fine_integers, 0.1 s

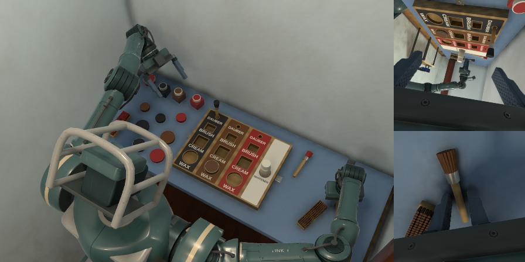R 493 -466 15, -1 -1 -100, 42 -91 0, 26. L 540 206 199, -23 -75 -63, 97 -25 -5, 110. Base. Camera -172 -427 1369, 43 33 -84, 52 -85 -7
49288,-46641,1505,30625,6696,-143,2555,53988,20602,19939,19259,15296,-9689,11000,0,0,0

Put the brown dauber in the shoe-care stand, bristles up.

49561,-46520,1482,30424,6654,-1466,2555,53984,20616,19929,19261,15302,-9683,11000,-7,-26,-3
